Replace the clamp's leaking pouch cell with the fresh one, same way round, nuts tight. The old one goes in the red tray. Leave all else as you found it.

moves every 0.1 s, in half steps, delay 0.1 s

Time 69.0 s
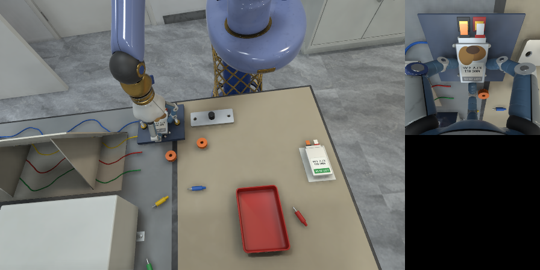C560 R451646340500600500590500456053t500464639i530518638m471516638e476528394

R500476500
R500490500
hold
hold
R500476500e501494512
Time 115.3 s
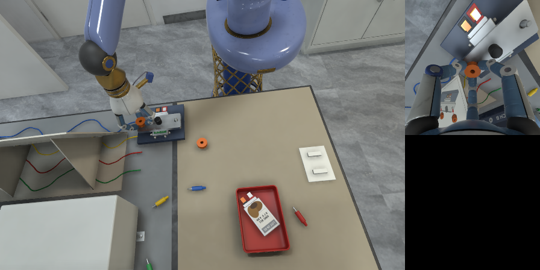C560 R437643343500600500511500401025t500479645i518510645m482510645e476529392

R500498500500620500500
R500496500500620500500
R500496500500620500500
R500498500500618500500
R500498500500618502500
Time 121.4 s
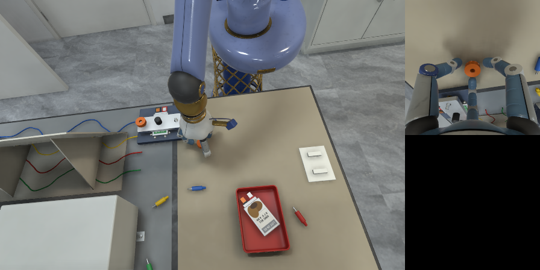C560 R483651326500600500437500423045t500469647i527515647m473515647e503527375

hold
Rt500506500i494497500m505498500
Rt500512500i489494500m510495500
Rt500511500m510494500
Rt500504499i494497498m505497499
Rt500510496i486492493m513492494
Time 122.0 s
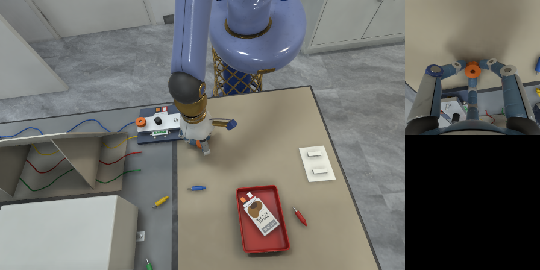C560 R483651326500600500437500423028t500479647i519511648m480512647e503526375

Rt500518491i477487486m522487487
Rt500521489i474485483m526485483
Rm525486484
R500490500500480500500
R500474500500444500500
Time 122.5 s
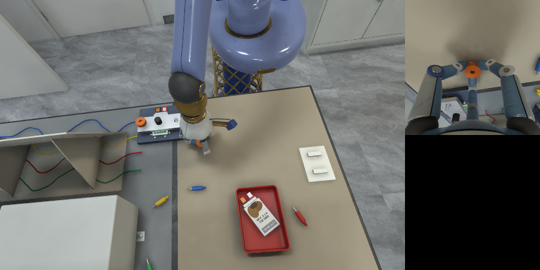C560 R483651326500600500438500422025t500480646i518510646m482511646e502526375

R500460500500414500500
R500454500500400500500
R498454502500394500500
R496456504500392500500
R491460507500390500500
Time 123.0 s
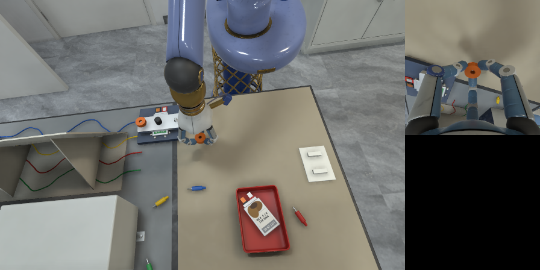C560 R483640327500600499524499403024t500480646i518510646m482511646e498521384

R487464511502390500500
R483472517502392500500
R476478522500392498500
R470486530500392498500
R461492537500392500500
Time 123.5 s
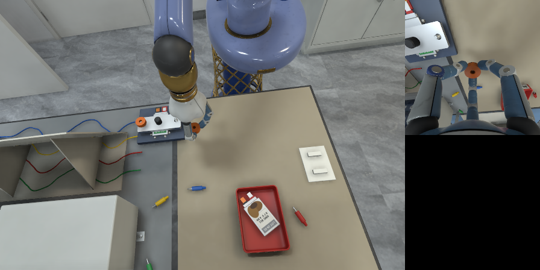C560 R478633331500600500590500457024t500480646i518510646m482511646e491519393

R457498543500392500500
R455500545500390500500e457504545
R457502543500390500500
R459504541500390500500
R468512532500398500500
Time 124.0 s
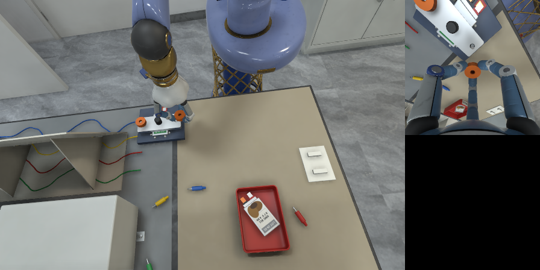C560 R466633343500600500580500560024t500480646i518510646m482511646e481520405

R481526519500410500500
R493528508500436500500
R500516502500468500500
R500502500
hold
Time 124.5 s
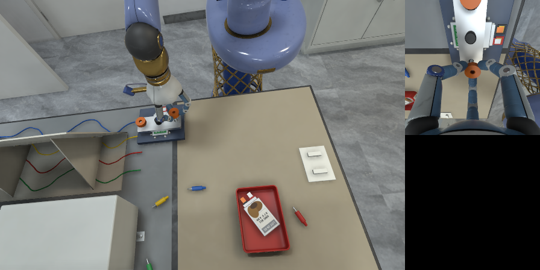C560 R464637345500600500543500590024t500480646i518510646m482511646e475523407

Rm524484484
R500506498500498500500
R498518496500490500500
R498524494500488500500
R498522496
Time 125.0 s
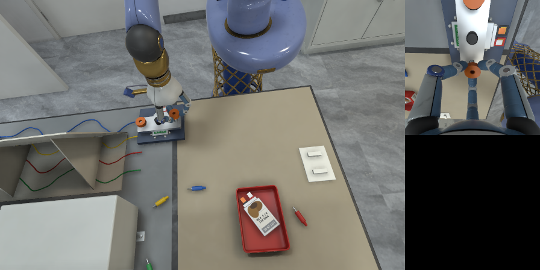C560 R463640344500600500539500592024t500480646i517510646m482511646e473525406

R500514500
hold
hold
hold
R500500498500516500500
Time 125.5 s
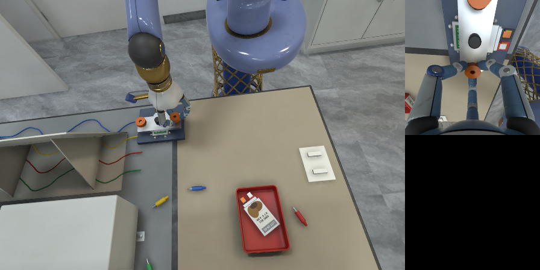C560 R463642344500600500538500593024t500481646i517510646m482511646e472526405

R500500498500538500500
R500500498500572500500
R500500498500602500500
R500500498500620500500
R500500498502624502500
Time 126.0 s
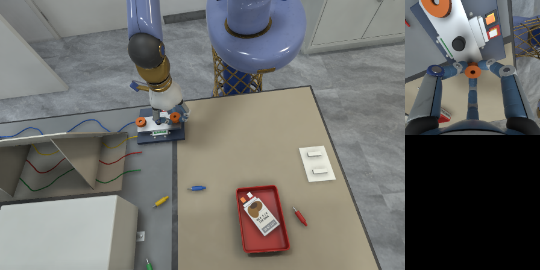C560 R463642344500600500588500547024t500481646i518510646m482511646e478523401

R500500498502624500500
R500500498500624500500
R500500498500624500500
R498500498500624502500
R498500496500624500500i473487484m522484485
